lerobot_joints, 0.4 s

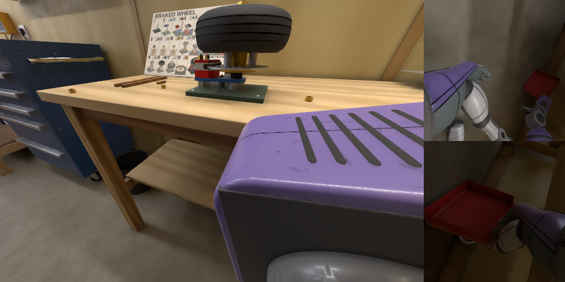R joints 34 7 44 44 64 40 -105, 172 -612 168, -53 -79 -32, 83 -56 0, 0, tips 14 40 125, 24 51 126, 4 52 124, -11 43 56. L joints 63 -3 -29 50 63 -76 45, 400 -127 248, -66 -75 0, -26 22 94, 96, tips 15 26 115, 22 -118 116, 4 -119 117, -12 -120 113. Torso joints 18. Base. Head -69 31. Camera 239 -84 910, 31 -80 -52, -93 -36 0
{"right_j1.pos": 34.0, "right_j2.pos": 7.3, "right_j3.pos": 43.7, "right_j4.pos": 44.1, "right_j5.pos": 63.7, "right_j6.pos": 40.3, "right_j7.pos": -105.1, "right_grip.pos": 0, "right_thumb_x.pos": 14.3, "right_thumb_y.pos": 39.6, "right_thumb_z.pos": 124.7, "right_index_x.pos": 24.3, "right_index_y.pos": 50.7, "right_index_z.pos": 125.9, "right_middle_x.pos": 4.0, "right_middle_y.pos": 51.9, "right_middle_z.pos": 123.8, "right_ring_x.pos": -10.5, "right_ring_y.pos": 42.7, "right_ring_z.pos": 56.0, "left_j1.pos": 62.9, "left_j2.pos": -3.1, "left_j3.pos": -29.1, "left_j4.pos": 50.5, "left_j5.pos": 63.0, "left_j6.pos": -76.4, "left_j7.pos": 44.8, "left_grip.pos": 100, "left_thumb_x.pos": 14.9, "left_thumb_y.pos": 25.5, "left_thumb_z.pos": 115.1, "left_index_x.pos": 21.6, "left_index_y.pos": -118.4, "left_index_z.pos": 115.9, "left_middle_x.pos": 3.7, "left_middle_y.pos": -119.3, "left_middle_z.pos": 117.0, "left_ring_x.pos": -12.3, "left_ring_y.pos": -119.9, "left_ring_z.pos": 113.5, "t1.pos": 17.6, "forward.pos": 0.0, "left.pos": 0.0, "turn_left.pos": 0.0, "pan.pos": -68.7, "tilt.pos": 31.4}

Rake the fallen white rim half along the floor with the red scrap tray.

{"right_j1.pos": 33.9, "right_j2.pos": 7.3, "right_j3.pos": 43.7, "right_j4.pos": 44.3, "right_j5.pos": 63.6, "right_j6.pos": 40.3, "right_j7.pos": -105.2, "right_grip.pos": 0, "right_thumb_x.pos": 20.3, "right_thumb_y.pos": 76.4, "right_thumb_z.pos": 104.8, "right_index_x.pos": 17.8, "right_index_y.pos": 30.7, "right_index_z.pos": 115.9, "right_middle_x.pos": 5.2, "right_middle_y.pos": 38.9, "right_middle_z.pos": 116.0, "right_ring_x.pos": -10.8, "right_ring_y.pos": 42.9, "right_ring_z.pos": 56.1, "left_j1.pos": 62.9, "left_j2.pos": -3.1, "left_j3.pos": -29.1, "left_j4.pos": 50.5, "left_j5.pos": 63.1, "left_j6.pos": -76.4, "left_j7.pos": 44.7, "left_grip.pos": 100, "left_thumb_x.pos": 14.3, "left_thumb_y.pos": 26.6, "left_thumb_z.pos": 114.6, "left_index_x.pos": 21.5, "left_index_y.pos": -118.3, "left_index_z.pos": 115.5, "left_middle_x.pos": 3.7, "left_middle_y.pos": -119.3, "left_middle_z.pos": 117.0, "left_ring_x.pos": -12.2, "left_ring_y.pos": -119.9, "left_ring_z.pos": 113.5, "t1.pos": 17.6, "forward.pos": 0.0, "left.pos": 5.3, "turn_left.pos": 0.0, "pan.pos": -68.7, "tilt.pos": 31.5}
